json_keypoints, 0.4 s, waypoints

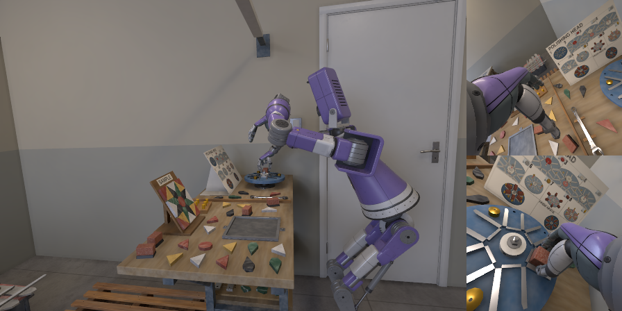R 506 -468 93, 0 0 -100, 100 0 0, 32, tips 14 22 125, 24 69 126, 6 69 125, -10 43 56. L 479 -79 343, 0 0 -100, -100 0 0, 96, tips 15 12 123, 21 -106 124, 4 -106 125, -13 -107 122. Base. Camera 321 1394 480, 21 -97 -15, -98 -21 -5
{"right": {"points": [505.8, -468.4, 213.4, 480.0, -468.1, 93.3, 531.8, -468.2, 93.4], "thumb": [13.7, 22.4, 124.6], "index": [23.8, 69.0, 125.6], "middle": [6.2, 69.4, 125.2], "ring": [-10.2, 42.9, 55.7]}, "left": {"points": [478.5, -78.8, 462.7, 420.6, -78.8, 342.7, 536.6, -78.9, 342.7], "thumb": [15.1, 12.0, 123.1], "index": [21.1, -105.7, 124.2], "middle": [4.0, -106.3, 125.3], "ring": [-12.5, -106.9, 121.6]}, "base": [0.0, 0.0, 0.000]}

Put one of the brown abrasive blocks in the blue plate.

{"right": {"points": [505.5, -468.7, 254.7, 472.6, -468.5, 134.7, 538.6, -468.6, 134.7], "thumb": [15.0, 15.2, 124.6], "index": [23.8, 76.6, 125.6], "middle": [6.3, 77.0, 125.3], "ring": [-10.2, 40.9, 61.7]}, "left": {"points": [478.5, -78.6, 462.7, 420.6, -78.7, 342.7, 536.6, -78.7, 342.8]}, "base": [0.0, 0.2, 0.000]}
